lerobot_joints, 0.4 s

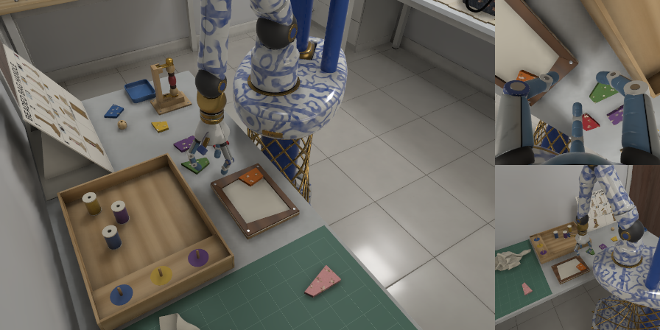R joints 20 26 1 141 1 8 96, 347 -101 65, 7 -2 -100, -44 -90 -2, 65, tips 0 -40 147, 35 20 147, -35 20 147. Torso joints 579. Base. Camera 1060 195 808, -69 -19 -70, -27 96 0
{"j1.pos": 20.2, "j2.pos": 26.4, "j3.pos": 0.5, "j4.pos": 141.5, "j5.pos": 1.1, "j6.pos": 8.0, "j7.pos": 95.6, "grip.pos": 46, "thumb_x.pos": 0.0, "thumb_y.pos": -40.5, "thumb_z.pos": 146.8, "index_x.pos": 35.2, "index_y.pos": 20.5, "index_z.pos": 146.5, "middle_x.pos": -35.1, "middle_y.pos": 20.0, "middle_z.pos": 146.8, "t1.pos": 579.1, "forward.pos": 0.0, "left.pos": 0.0, "turn_left.pos": 0.0}

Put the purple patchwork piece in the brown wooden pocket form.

{"j1.pos": 38.2, "j2.pos": 24.1, "j3.pos": -3.7, "j4.pos": 142.0, "j5.pos": 7.9, "j6.pos": 11.1, "j7.pos": 95.9, "grip.pos": 46, "thumb_x.pos": 0.0, "thumb_y.pos": -40.7, "thumb_z.pos": 146.9, "index_x.pos": 35.8, "index_y.pos": 20.4, "index_z.pos": 146.5, "middle_x.pos": -35.4, "middle_y.pos": 20.1, "middle_z.pos": 146.8, "t1.pos": 579.2, "forward.pos": 0.0, "left.pos": 0.0, "turn_left.pos": 0.0}
